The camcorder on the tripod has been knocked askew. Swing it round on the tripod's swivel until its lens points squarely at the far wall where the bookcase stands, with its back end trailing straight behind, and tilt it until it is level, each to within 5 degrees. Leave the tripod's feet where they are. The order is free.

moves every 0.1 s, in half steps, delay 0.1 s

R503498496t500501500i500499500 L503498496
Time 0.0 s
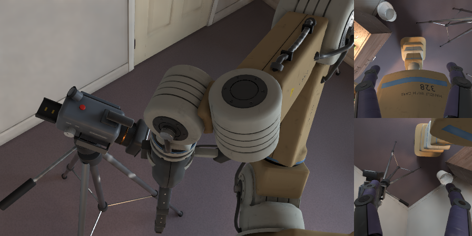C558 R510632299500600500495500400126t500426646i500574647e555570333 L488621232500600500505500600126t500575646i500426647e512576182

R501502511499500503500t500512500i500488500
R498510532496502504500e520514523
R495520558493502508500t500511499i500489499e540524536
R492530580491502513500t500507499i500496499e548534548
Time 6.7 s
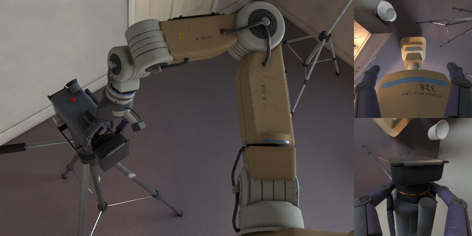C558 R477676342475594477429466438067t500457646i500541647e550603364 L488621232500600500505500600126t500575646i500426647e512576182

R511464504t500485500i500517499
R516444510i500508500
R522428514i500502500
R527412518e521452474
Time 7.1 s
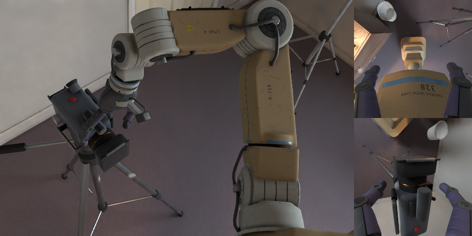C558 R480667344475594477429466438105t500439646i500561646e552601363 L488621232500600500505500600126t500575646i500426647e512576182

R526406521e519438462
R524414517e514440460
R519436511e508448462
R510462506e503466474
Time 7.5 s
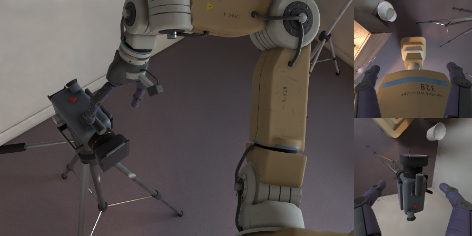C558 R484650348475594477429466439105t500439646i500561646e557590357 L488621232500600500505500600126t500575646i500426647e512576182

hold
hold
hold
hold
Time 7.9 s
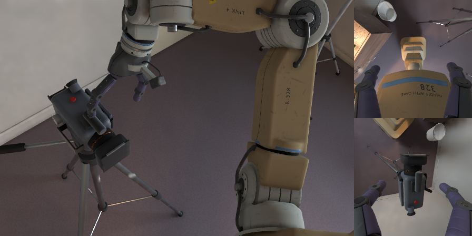C558 R485647349475594476429466438105t500439646i500561646e558586353 L488621232500600500505500600126t500575646i500426647e512576182

R504496496
hold
hold
hold
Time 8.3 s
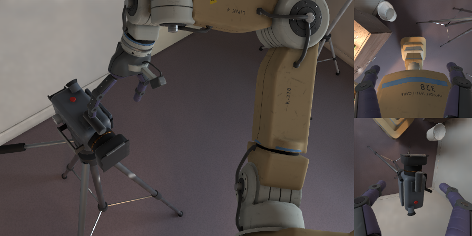C558 R485647349475594477429466438105t500439646i500561646e558586353 L488621232500600500505500600126t500575646i500426647e512576182

hold
hold
hold
R503496496
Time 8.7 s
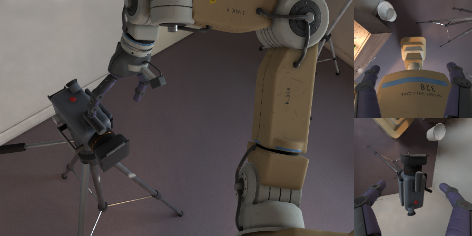C558 R485647349475594477429466438105t500439646i500561646e558586353 L488621232500600500505500600126t500575646i500426647e512576182

hold
hold
hold
hold
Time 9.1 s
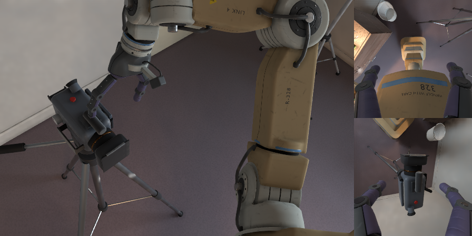C558 R485647349475594477429466438105t500439646i500561646e558586353 L488621232500600500505500600126t500575646i500426647e512576182

done
